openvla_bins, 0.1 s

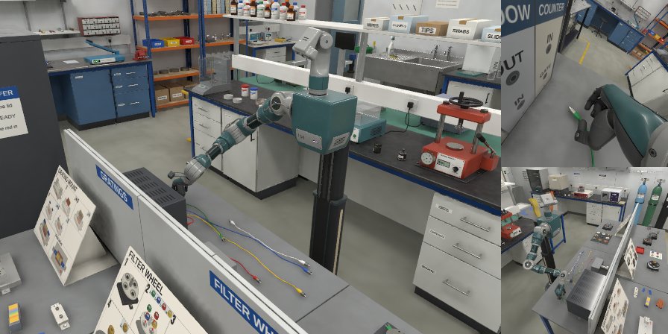R -343 153 1822, -16 93 34, -55 -37 75, 11, tips 18 28 106, 18 66 108, 6 43 74, -10 40 66, -21 40 59. Base. Camera 946, 1 -91 -42

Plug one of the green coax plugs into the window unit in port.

130 127 127 119 118 137 30 128 128 128 128 128 128 128 128 128 128 128 128 128 128 128 128 128 128
